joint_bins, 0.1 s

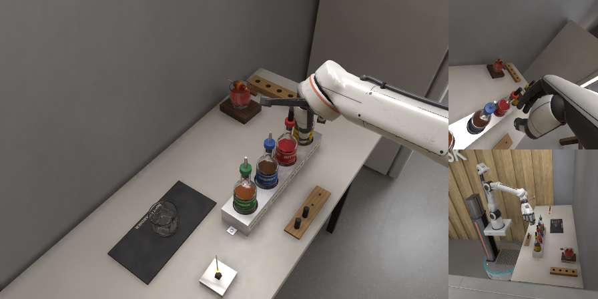R joints 18 -1 104 -52 60 45, 567 -260 260, 2 -5 -100, 46 -89 6, 21, tips 22 45 177, 33 87 178, 9 88 178, -14 57 93, -31 56 84. Torso joints 409. Base. Camera 318 362 916, 42 -52 -74, -79 -61 -3

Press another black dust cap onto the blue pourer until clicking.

125 122 142 125 123 139 40 128 128 128 128 128 128 128 128 128 128 128 128 128 128 128 128 128 128 128
